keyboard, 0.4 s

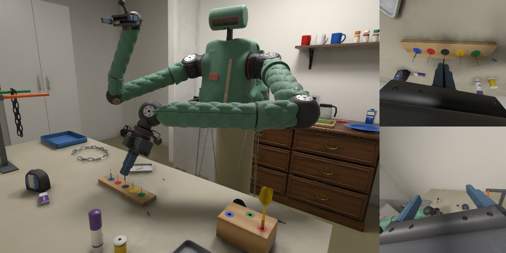R -316 -210 1028, -13 17 -98, -99 7 15, 110. L -206 320 667, -39 86 -31, 62 0 -78, 2. Camera 1210, 0 24 97, 100 -2 0

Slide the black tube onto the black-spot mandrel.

L> f18 x2
